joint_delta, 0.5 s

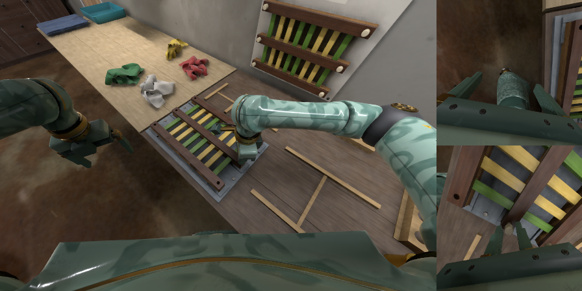R joints 78 30 -86 118 109 -115 35, 390 -90 73, 0 -2 -100, 100 0 1, 27. L joints 67 74 -62 129 118 -114 113, 376 323 128, 0 0 -100, 39 -92 0, 110. Torso joints 296. Base. Camera 152 -2 518, 54 -2 -84, -3 -100 0

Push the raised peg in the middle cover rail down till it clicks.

R527507510515532500506500 L500500500500500500500500 B500500500
